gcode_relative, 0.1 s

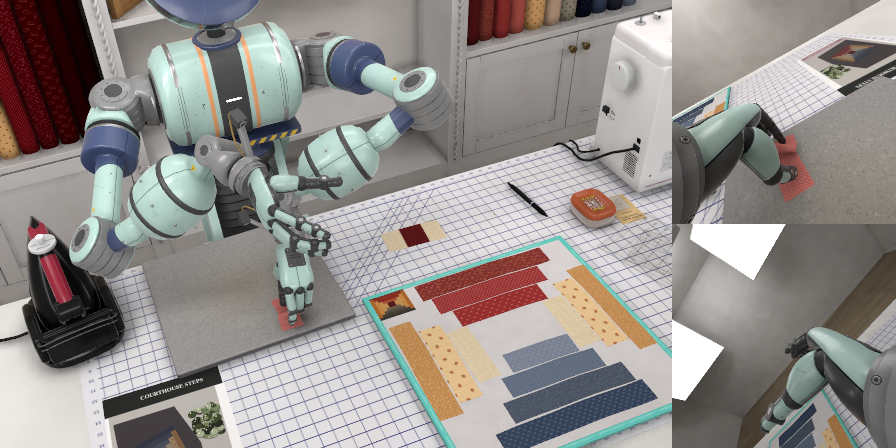R 664 18 395, 49 87 -11, 86 -50 -11, 96, tips 15 -12 123, 21 106 124, 4 106 125, -13 107 122. L 481 -30 29, 0 -17 -99, -100 2 0, 23, tips 15 -21 124, 15 -75 125, 7 -43 74, -10 -40 66. Camera 1525 -243 1106, -74 23 -64, 35 93 -7

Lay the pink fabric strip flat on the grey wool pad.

T2 G91 G1 X-1.5 Y-0.3 Z0.0 A0.0 B0.0 C0.0 S33.9
T2 M100 (thumb) 0.0 1.2 -0.4
T2 M100 (index) 0.1 -1.7 0.1
